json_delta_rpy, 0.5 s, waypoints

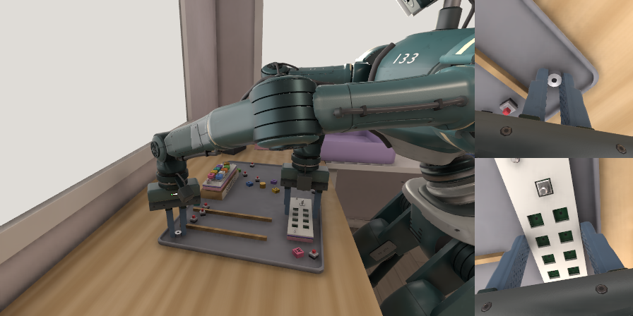R 284 17 35, 1 3 -100, -99 12 -1, 59. L 580 113 20, 0 1 -100, 92 40 0, 15. Base. Camera 376 629 390, 11 -94 -33, -99 -12 0

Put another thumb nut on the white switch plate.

{"right": {"position": {"x": -0.3, "y": -9.0, "z": 12.8}, "rotation": {"roll": -0.4, "pitch": 0.1, "yaw": -1.7}, "grip": 0.58}, "left": {"position": {"x": -7.2, "y": 0.2, "z": 13.6}, "rotation": {"roll": 0.0, "pitch": 0.0, "yaw": 3.2}, "grip": 0.08}, "base": {"forward": -0.2, "left": 0.0, "turn_left": 0.0}}
